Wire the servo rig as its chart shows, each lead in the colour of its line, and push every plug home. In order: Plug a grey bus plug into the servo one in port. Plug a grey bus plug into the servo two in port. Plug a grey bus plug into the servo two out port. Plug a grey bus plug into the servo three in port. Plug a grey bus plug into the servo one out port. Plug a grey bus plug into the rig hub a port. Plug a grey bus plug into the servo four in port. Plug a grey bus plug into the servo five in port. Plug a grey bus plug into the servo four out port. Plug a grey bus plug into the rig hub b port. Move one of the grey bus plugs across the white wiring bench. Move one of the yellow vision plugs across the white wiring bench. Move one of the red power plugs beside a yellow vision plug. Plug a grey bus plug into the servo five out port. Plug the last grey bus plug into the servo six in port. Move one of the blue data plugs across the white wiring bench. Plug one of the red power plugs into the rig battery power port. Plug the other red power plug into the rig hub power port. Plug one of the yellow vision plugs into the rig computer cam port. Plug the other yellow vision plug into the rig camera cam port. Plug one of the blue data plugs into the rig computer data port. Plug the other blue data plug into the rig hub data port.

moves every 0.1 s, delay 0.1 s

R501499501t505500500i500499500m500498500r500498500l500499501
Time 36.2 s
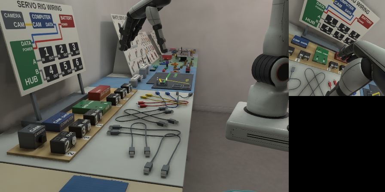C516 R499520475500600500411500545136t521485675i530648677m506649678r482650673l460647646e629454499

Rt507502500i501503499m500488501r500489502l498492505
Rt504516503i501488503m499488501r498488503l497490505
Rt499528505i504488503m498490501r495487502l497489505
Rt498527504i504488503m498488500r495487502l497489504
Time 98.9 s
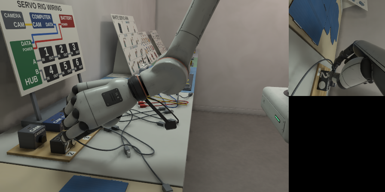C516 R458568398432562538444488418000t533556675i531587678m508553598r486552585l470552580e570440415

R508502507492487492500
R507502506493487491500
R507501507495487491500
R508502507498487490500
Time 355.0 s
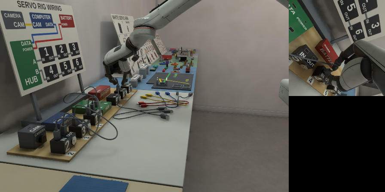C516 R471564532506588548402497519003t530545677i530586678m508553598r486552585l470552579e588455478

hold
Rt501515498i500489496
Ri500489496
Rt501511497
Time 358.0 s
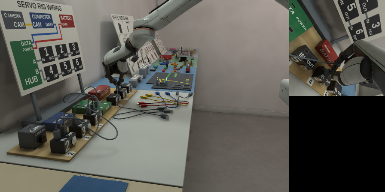C516 R470564532506588548402496519000t528559677i531579676m508553598r486552585l470552579e588456478

hold
Rt505490500i500505500
Rt510492499i499505500
Rt511493499i498505500
Rt508488500i499505500
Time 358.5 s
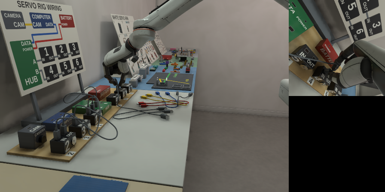C516 R471565532506588548402497519000t537552676i530584676m508553598r486552585l470552579e588456478

Rt497494501i500506501
Rt492496501i501504502
Rt491500500i500500501
Rt495500500i500498501
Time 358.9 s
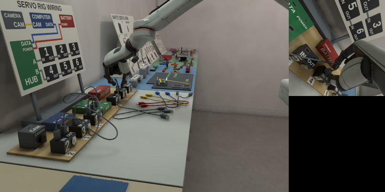C516 R471565532506588548402497519004t532546677i530589677m508553598r486552585l470552579e588456478

Ri500499501
Ri500500501
hold
hold
R502484499
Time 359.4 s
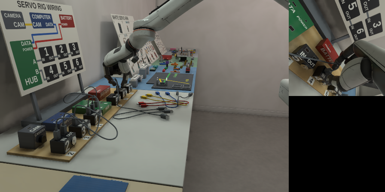C516 R471565532506588548402497519004t530545677i530588678m508553598r486552585l470552579e588456478

R504468499
R506459497500501500500
R510462494500503499500
R516470486499506497500
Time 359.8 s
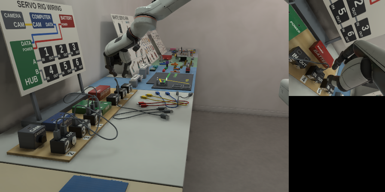C516 R473550531507587548402496521004t530545677i530588678m508553598r486552585l470552579e593448476

R524479479499509495500
R531486472500513494500
R536490468501516494500
R538491465502516494500
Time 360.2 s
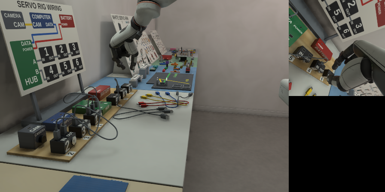C516 R484544522518587546406502535003t530546677i530588678m508553598r486552585l470552579e598443471

R539492464502517494500
R539492465504517495500
R538492465505516496500
R537492466505515496500
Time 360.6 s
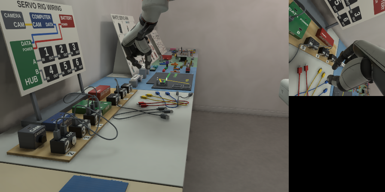C516 R504540505534584543419503558003t530546677i530588678m508553598r486552585l470552579e604436461

R535493469506514497500
R528495475505511497500
R520496483504508498500
R511498492502505498500
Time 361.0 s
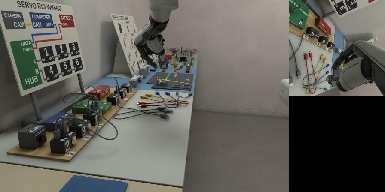C516 R516537494542580543429499571003t530546677i530588678m508553598r486552585l470552579e607434455

hold
hold
hold
hold
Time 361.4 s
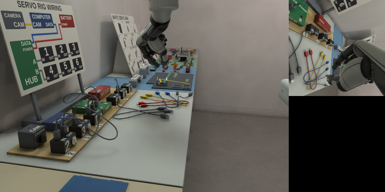C516 R517537493544579542430500572003t530546677i530588678m508553598r486552585l470552579e606435455

B504499500
B516496500
B531491500
B541488500
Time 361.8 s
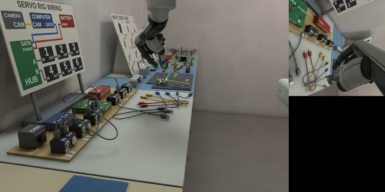C516 R511536496544579543430500572003t530546677i530588678m508553598r486552585l470552579e600435458

B544488499
B538489499
B525493500
B509497500
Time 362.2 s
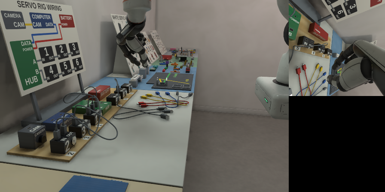C516 R496537504545579542431501572003t530546677i530588678m508553598r486552585l470552579e587435465

hold
hold
hold
hold
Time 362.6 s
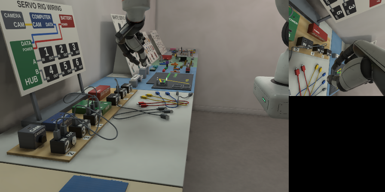C516 R496537505544579542431500572003t530546677i530588678m508553598r486552585l470552579e585435466

hold
hold
R509509494501504497500
R517520487502509495500
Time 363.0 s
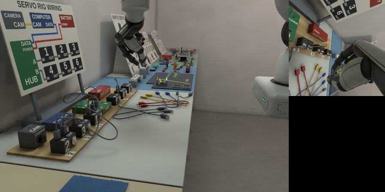C516 R498538504547578541432501574003t530546677i530588678m508553598r486552585l470552579e584436465

R522529481503512493500
R526534479504514491500
R522537482504515491500
R516537489504516493500
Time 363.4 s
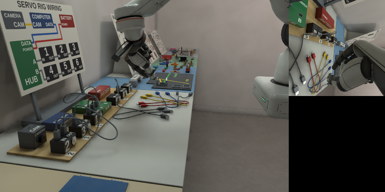C516 R508552495562570535449503586003t530546677i530588678m508553598r486552585l470552579e574445461

R509536495503517495500
R504533499503516496500
R502526501502512498500
R501519501501508499500
